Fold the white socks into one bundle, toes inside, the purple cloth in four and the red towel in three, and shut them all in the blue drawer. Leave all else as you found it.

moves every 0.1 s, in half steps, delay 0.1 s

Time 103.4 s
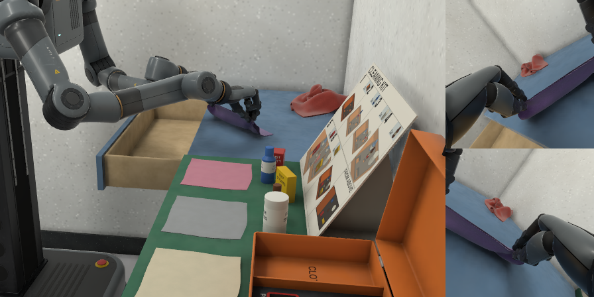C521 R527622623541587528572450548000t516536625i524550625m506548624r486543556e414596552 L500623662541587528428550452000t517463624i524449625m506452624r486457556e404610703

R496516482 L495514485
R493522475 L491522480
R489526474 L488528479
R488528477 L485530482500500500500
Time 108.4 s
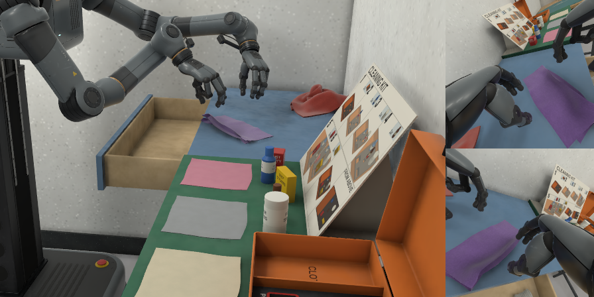C521 R498614638522597508574489434050t517513623i527580625m506580625r487541566e416602584 L529615662486597481456511589050t517487624i527419625m506420625r487459567e445573726

R498498513502510499500 L507496495501514504500
L503498497501506502500
R498500501500502500500
hold
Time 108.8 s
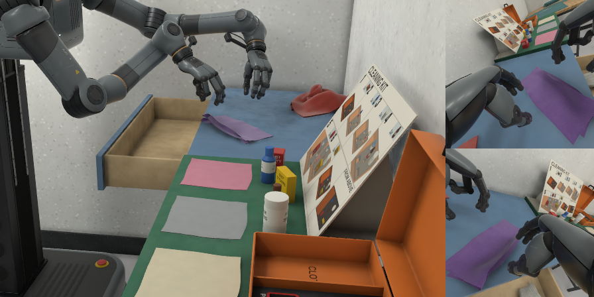C521 R498614640522597508571489430050t517513623i527580625m506580625r487541566e416601587 L530615661483597482462510592050t517487624i527419625m506420625r487459567e448572722

R500500500
R502502499t500499500i500501499m500501500 L499502498t500501500m500499500
R507508495502498499500 L494508489501500502500
R516518490504496501500i500501500 L487518475503500503500
R528534484507494502500 L479534452504500505500
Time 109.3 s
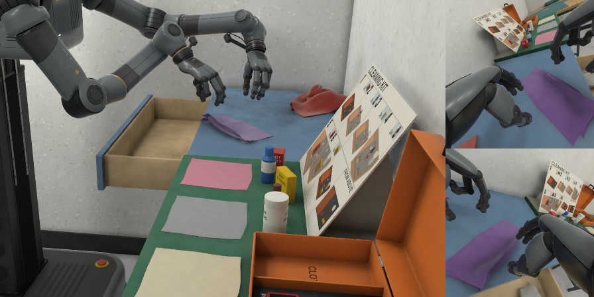C521 R499616639522597509572490431051t517512623i527581624m506580625r487541566e416602586 L529616660482597483462510592051t517487624i527419625m506419624r487459567e448573722

R537546479509494501500e501500474 L471546436505500507500
R535552479509494501500e512494462 L472552438505500507500
R528552484506494500500e520488455 L477554453504500505500
R516548490e516490462 L484550474
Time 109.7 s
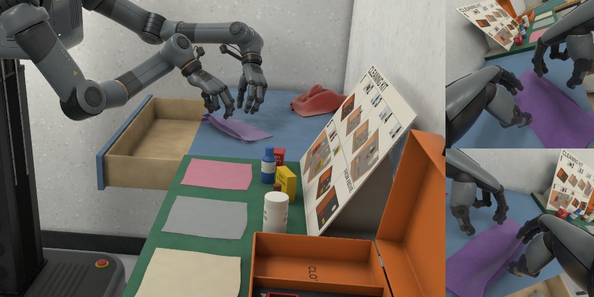C521 R506626635520597516575495434052t517512623i527581625m506581625r487541566e418600579 L523626647478596486462504592051t517487624i527419625m506419624r487459567e448577716

R505544496e506496481 L494544489
R500532500503500501500e498500494 L500532500
R498520501e497502499 L500520500
R500510500500500500500
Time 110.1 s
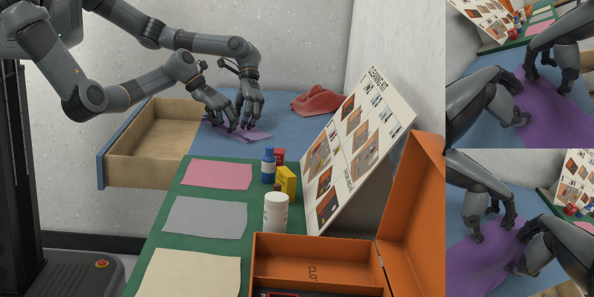C521 R508634635520596517575496434052t517512623i527581625m506581624r487541566e418600576 L522634645477596486462504592052t517487624i527419625m506419624r487459567e447579714

L498510501
hold
R500508500m500500501
Rt500503501i500497500m500498501 Lt500497500i500503500m500502501
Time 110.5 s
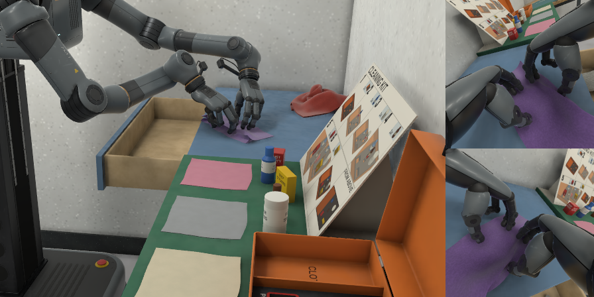C521 R507634635521596517575495434052t517512623i527581625m506581624r487541566e419600576 L522634645478597486462504592052t517488624i527419625m506419624r487459567e447579714

Rt500505501i500495500m500496501 Lt500495500i500505499m500505500
Rt500505500 Li500505499
Rt500505500i500495500m500495500 Lt500495500i499505500m500505500
Rt500504500i499495500m500495500 Lt500495500i500504500m500505500
Rt500504500i499495500 Li500504500
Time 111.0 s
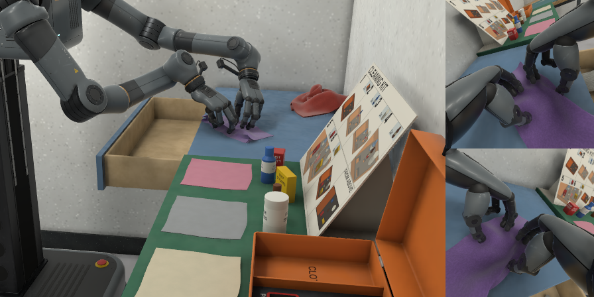C521 R507634635521596517575495434043t517517624i526575625m506578624r487541566e419600576 L522634645478597486462504592044t517485624i526426625m506423624r487459567e447579714

Rt500505500i499494500m500495501 Lt499496500i500505500m500505500
Ri499494500 Lt499496500i500505500
Rt500505500i499494500m500495501 Lt499495500i500504500m500504500
Rt500505500i499494500m500495500 Lt499495500i500505500m500504500
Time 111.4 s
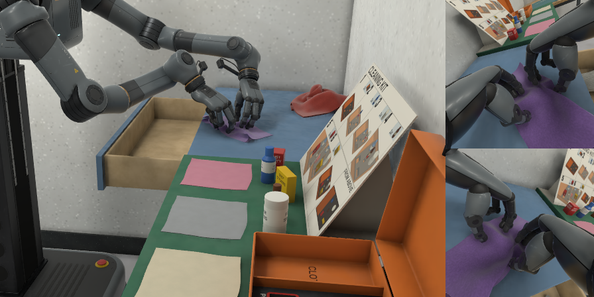C521 R508634635521596517575495434033t517521624i525568625m506574625r487541566e419600576 L522634645478597486462504592035t517481624i526431625m506427624r487459567e447579714

Rt500505500i499494500m500495500 Lt499495500i500505500m500504500
Rt500505500i499494500m500495500 Lt499495500i500505500m500504501
Rt500505499i499494499m500495500 Lt499495500i500505500m500504501
Rt500505499i499493499m500495500 Lt500494500i500505500m500504500
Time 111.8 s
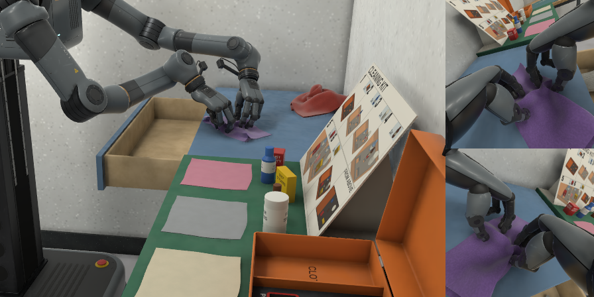C521 R508634635521596517575495434022t517527624i525561625m506570624r487541566e419600576 L522634644478596486462504592026t517477624i525437625m506431624r487459567e447579714

Rt500505500i499494500 L501512504501500502500t500494500i500505500m500505500
Rm500496500 Lt500494500i500505500m500505500
Rt500504500i499495500m500496500 Lt500494500i500505500
Rt500505500i499493500 Lt500494500i499505500m500499500
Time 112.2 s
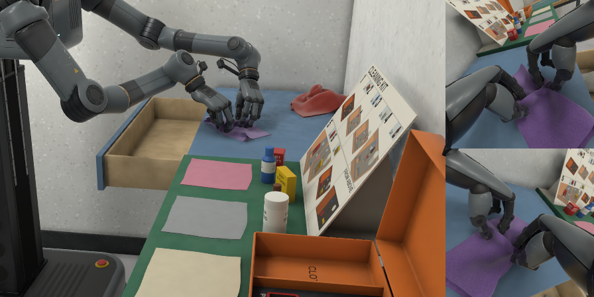C521 R508634635521596517575495434013t517531624i524555625m506566624r487541566e419600576 L522634644478596486462505592015t517471624i524443625m506435624r487459567e447579713

Rt500506500i499493499m500501501 Lt500494500i499506500m500499500
Rt500506500 Lt499494499i499506499
Rt500508499 Lt499493500i499507499
Rt501509497i499494498m500497499 Lt499493499
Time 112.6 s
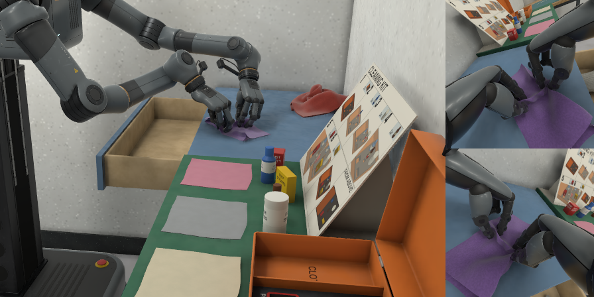C521 R507634635521596517575495434009t516533625i524552625m506566624r487541566e419600576 L522634644478596486462505592009t517466624i524448625m506435624r487459567e447579713

Rt502522492i499487495m500491497r500500498 Lt500491497m500503499r500500499
Rt504532485i498481491m500485494r500500497 L501512504t502478491i499513495m500510497r500500497
Rt505534483i498479490m500485494 Lt504467484i498519491m500515494
Rr500500497 Lt504465483i498521491m500515494r500500497
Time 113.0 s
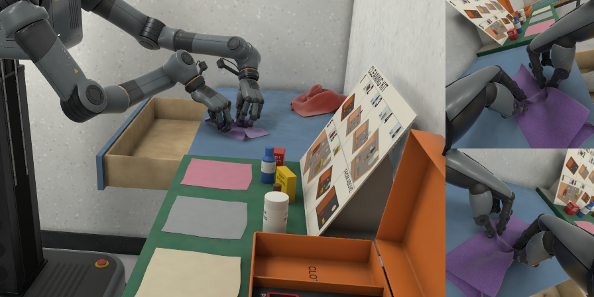C521 R507634635521596517575495434001t515538623i524552625m506559622r487541564e419600576 L522634645477596486462504592004t517464624i524448626m506439623r487459565e447579714

Rt506531485m500493497r500500497 L501508504r500500497
R500500500 L501502504r500500497
R500490500t506531485i498478490r500500497e509492490 L501492504r500500497
R500476500m500493497e519484483 L501478502i498522490r500500497
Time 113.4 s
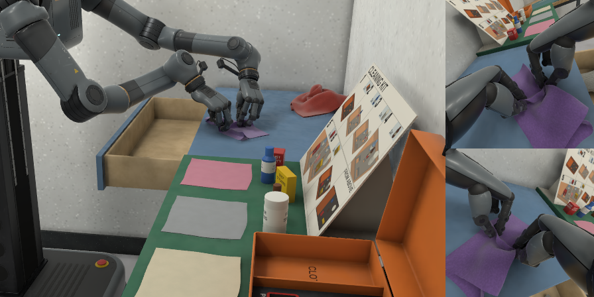C521 R507634635520596517575496434000t515540623i524553626m506556621r487541561e419599575 L521634645477596486462504592001t517463624i524448626m506443622r487459562e447579714

R499464498t506531485r500501497e517486488 L501464502t505466483
R497468499e509494497 L500466500r500499497
R500476500r500501498 L500476500
R500490500r500501499 L500488500r500499498
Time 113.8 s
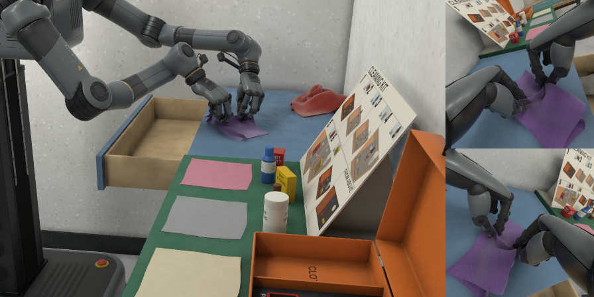C521 R507627635520596517575496434000t515540623i524553626m506556621r487542558e422597574 L521628645477596486462504592001t517462624i524447626m506443621r487459558e448578716

R500498500r500501499 Lr500499499
Lr500499499
hold
R500500500 L501498502
R504492501500494500500e507492491 L504490505500496500500
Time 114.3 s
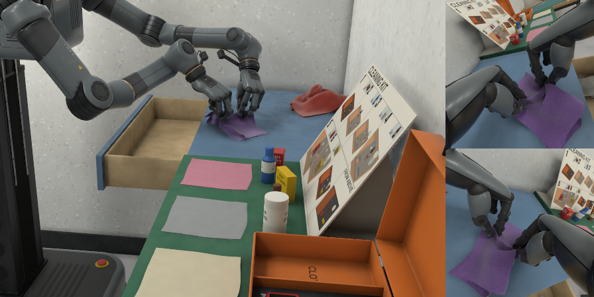C521 R508626635520596517575496434000t515540623i524553626m506556621r486543557e422597574 L522627645477596486462504592001t517462624i524447626m506443621r486457557e448577716

R509478501500488500500e515484482 L505480509500488500500
R513460502499480498500e520480478 L507462513499480498500
R518446504497472499500e521480476 L508446516497472497500
R522442503497468497500e523478475 L506442517497468497500
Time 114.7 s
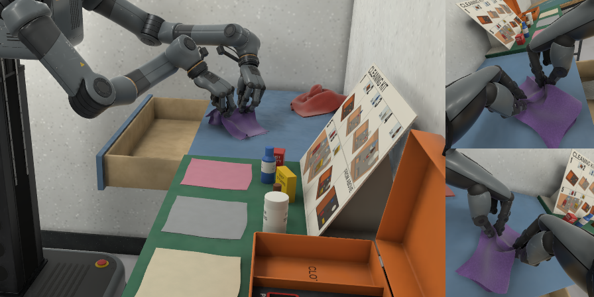C521 R510620635519596519582495444000t515540623i524553626m506556621r486543557e426593570 L523620647480596483451505587001t517462624i524447626m506443621r486457557e445577722

R525446500496466495500 L506446517497466497500
R529456498496464495500 L510460516496464495500
R532470499495464493500 L515472512495464491500
R536480500497466491500 L517482511495466491500
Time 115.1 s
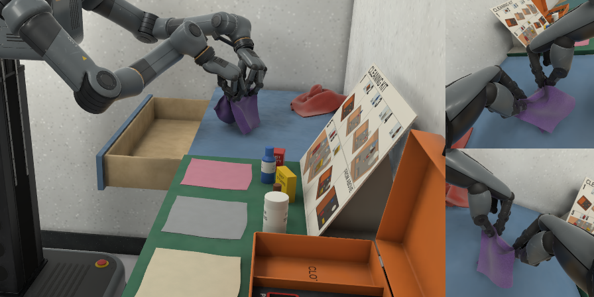C521 R516609636517596520594490467000t515540623i524553626m506556621r486543557e430588564 L525610650489596476430509571001t516462623i524447626m506443622r486457557e440577729

R538486499497466491500 L517486511495466491500
R538486499496466489500 L518486509496466489500m500509496
R538488499496466489500 L518488509496468489500
R540490499497468486500 L517490507495468487500
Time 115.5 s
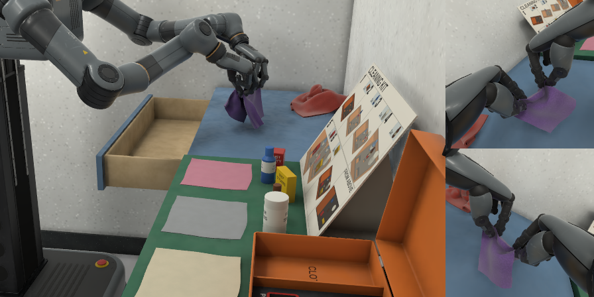C521 R524606636519596522598482493000t515540623i524553626m506556621r486543557e433584560 L530606652503596471415517550001t516462623i524447626m506443622r486457557e436581730

R538496499498472484500 L518496504497472484500
R532506499497480480500 L518508502497480480500
R523518498498488475500 L513518502498488475500
R498530501498494477500e476524492 L494528502498496475500
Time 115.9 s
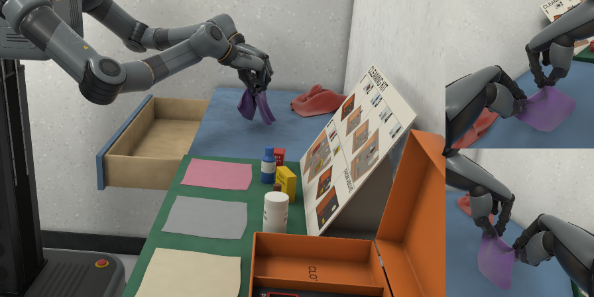C521 R532606636527593523595470512000t515541623i524553626m506556621r486543557e433583558 L534606653520593471411530533001t516462623i524447626m506443622r486457557e431588727

R473534503499500479500e465532491 L472532504499500479500
R451534505498502484500e454540491 L451534505498500484500
R439534507500500489500 L439534507498500488500
R436536505499500492500 L437536507499500492500
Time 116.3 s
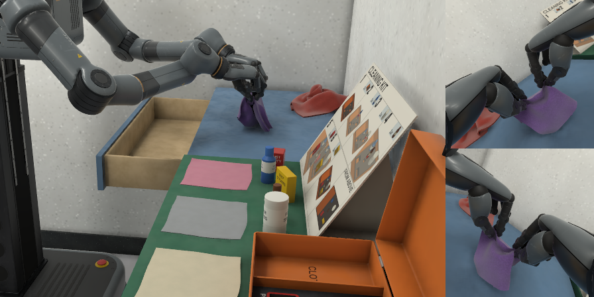C521 R526613637539589522589457513000t514541623i524553626m506556621r486543557e424591555 L527613654534589470416543532001t516462623i524447626m506443622r486457557e417596728

R439538507499500492500 L439538507500500494500
R439542507 L441544506499500496500
R441544506499500496500 L441544506499500496500
R439540507499500496500e451524494 L439540507
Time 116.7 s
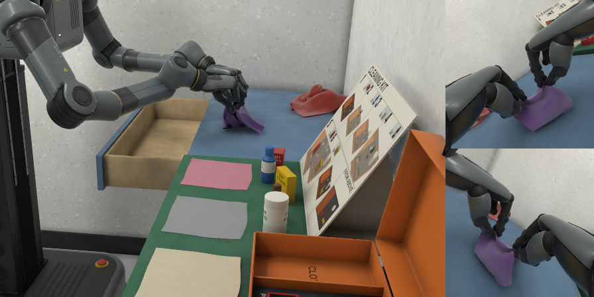C521 R512621638544587522587453514000t514541623i524553626m506556621r486543557e412599554 L514622656538587469418547532000t516462623i524447626m506443622r486457557e401601728

R435540508e451520492 L435540508499500498500
R434532506e451518492 L432532507
R434528506500500500500e453516493 L434528506
R451518505 L451518505
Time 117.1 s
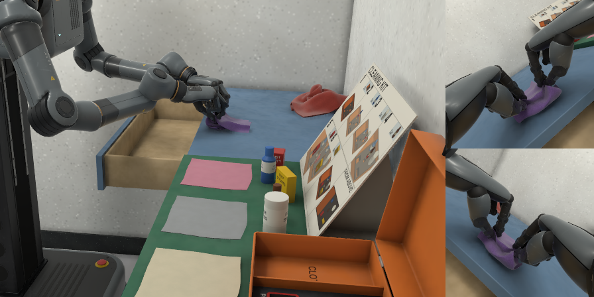C521 R498629640545587522586452514000t514541623i524553626m506556621r486543557e401603553 L500629657540586469418549531000t516462623i524447626m506443622r486457557e384602727

R469512502 L467512503
R485506501500500500500 L485508501
hold
R500502500 L500500500
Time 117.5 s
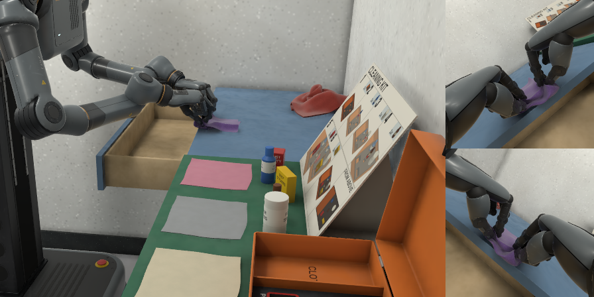C521 R492631640545586522586451514000t514541623i524553626m506556621r486543557e398604553 L493632658539586469418549531000t516462623i524447626m506443622r486457557e379602727

hold
R502498499 L500498500
R506486500499500504500 L506486500501500504500
R512472498501500510500 L513470500501500510500e540486528
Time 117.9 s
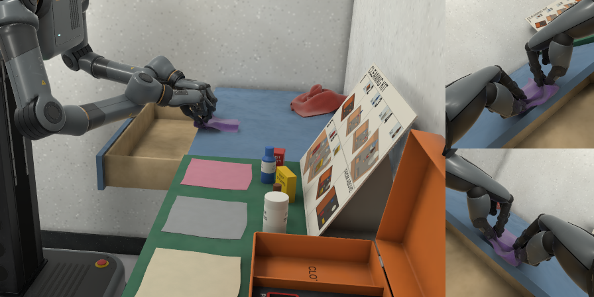C521 R492630640544587522587452514000t514541623i524553626m506556621r486543557e399603553 L494630658538587469418547531000t516462623i524447626m506443622r486457557e381602728

R522448496502500518500 L523448498502500516500e570474543
R535428496502500525500 L533428497504500524500e596466545
R547424496501498527500 L549424495504500528500
R559432494502498529500 L561430493504500528500
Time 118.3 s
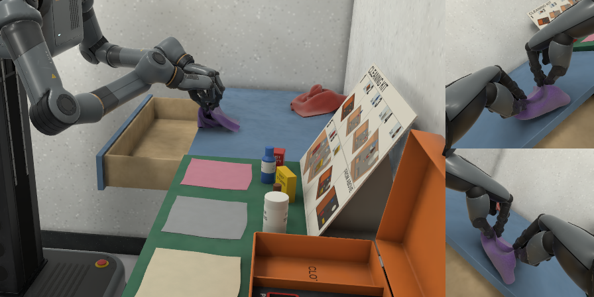C521 R499616640529593524594467513000t514541623i524553626m506556621r486543557e411598552 L501617657523593471411532532000t516462623i524447626m506443622r486457557e400595736

R571446492504500528500e583452513 L572444494503500527500
R574458493502500525500 L576458492502500525500
R559472494502500516500 L561470493502500518500
R537484496501500510500 L537480496501500510500
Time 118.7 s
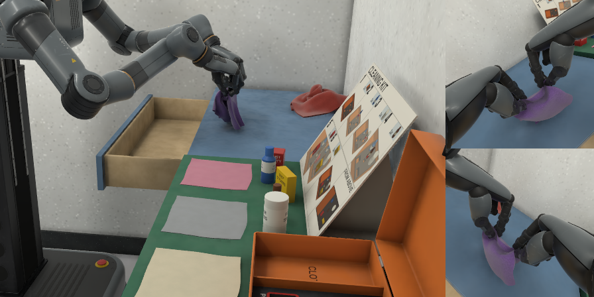C521 R514607638512596526598484513000t514541623i524553626m506556621r486543557e427588556 L516608655506596473407515533000t516462623i524447626m506443622r486457557e423588734

R516492497 L515490499
hold
hold
R500500500
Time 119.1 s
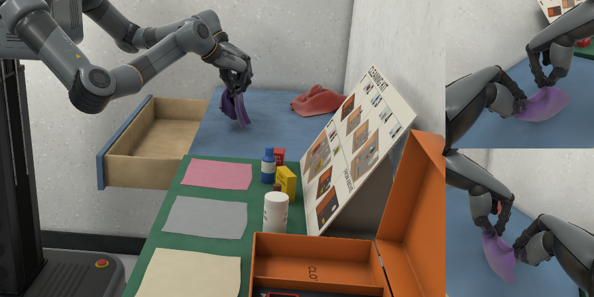C521 R515606638510596526598486513000t514541623i524553626m506556621r486543557e428587556 L517607655504596473407514533000t516462623i524447626m506443622r486457557e426587733

hold
hold
hold
hold
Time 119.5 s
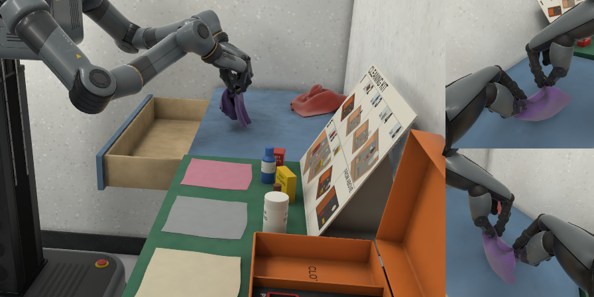C521 R516606638510596526598486513000t514541623i524553626m506556621r486543557e428587556 L517607655505596473407514533000t516462623i524447626m506443622r486457557e426587733

hold
R487504500 L488502502
R469506502499500498500 L472506504499500498500
R446510504499500496500 L447512506500500494500
R428516506500500494500 L426516507500500494500
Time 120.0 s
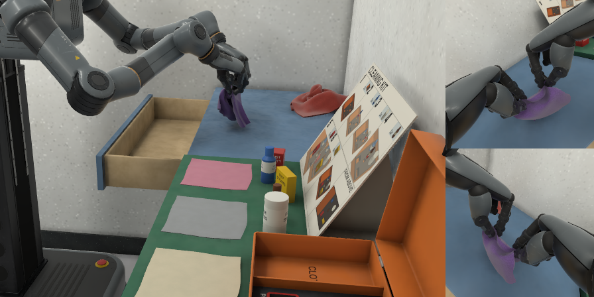C521 R511607638511596526598485513000t514541623i524553626m506556621r486543557e424590555 L513608656506596472407515533000t516462623i524447626m506443622r486457557e420588736

R419518510499500492500 L419518510500500494500
R420518509497500492500e454524482 L422518508499500492500
R431518507498500494500e459518485 L431518507500500494500
R441518506501500496500e462518488 L441518506499502496500
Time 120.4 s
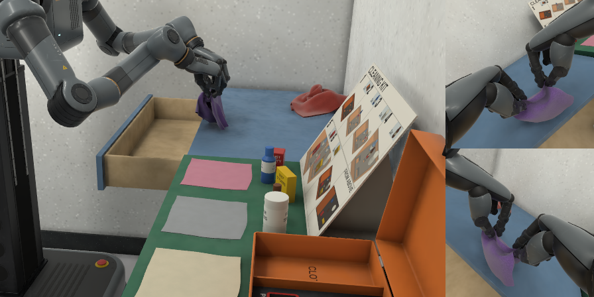C521 R494611640517595525597479513000t514541623i524553626m506556621r486543557e414596551 L496612658512595472408521532000t516462623i524447626m506443622r486457557e403591740

R453522504499500496500e465516491 L453522504499502496500
R465528504e471512495 L465528504
R480540503e475510496 L480540503
R494550500500500500500e480508497 L492550501
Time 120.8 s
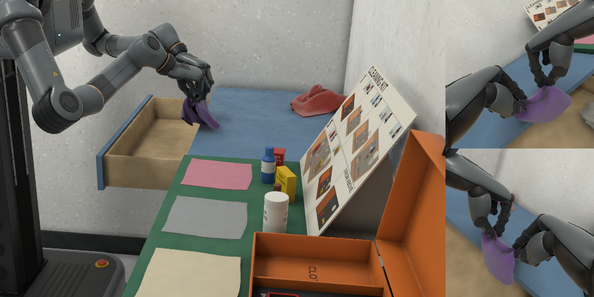C521 R485616641520595524596477513000t514541623i524553626m506556621r486543557e407599550 L487617659514595471408523533000t516462623i524447626m506443622r486457557e392592741

R512548498 L510548499
R528540496501500502500 L529540498501500502500
R545532495502500506500 L547530496501500504500
R561522493501500508500 L561522493500500506500
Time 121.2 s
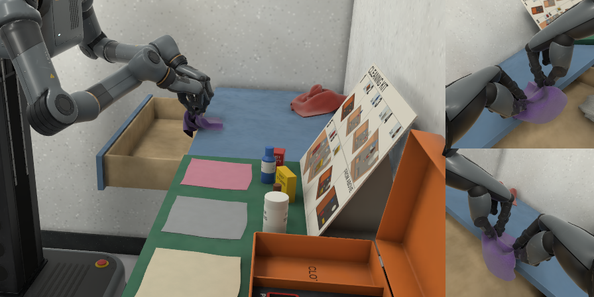C521 R488626641519595525597478513000t514541623i524553626m506556621r486543557e407599551 L490627658513595472408522533000t516462623i524447626m506443622r486457557e396594738

R571516492501500508500 L569516493501498508500
R576512492501500508500e551478512 L574512493501498510500
R578508492501500510500 L576510492501500510500
R578508492501500510500 L576508492501500510500
